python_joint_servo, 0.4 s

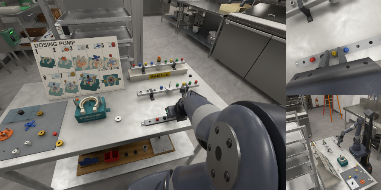R joints 26 -1 123 21 34 140, 373 -103 29, 47 0 -88, -2 -100 -1, 28. Torso joints 372. Base. Camera 21 134 543, 71 -17 -69, -23 -97 0
arm.servo_j([0.456, -0.017, 2.148, 0.368, 0.598, 2.449])
arm.gripper.move(0.028)
torso.move(0.372)
base.move(0.000, 0.000, 0.000)

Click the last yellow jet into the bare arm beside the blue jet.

arm.servo_j([0.454, -0.017, 2.151, 0.368, 0.593, 2.450])
arm.gripper.move(0.000)
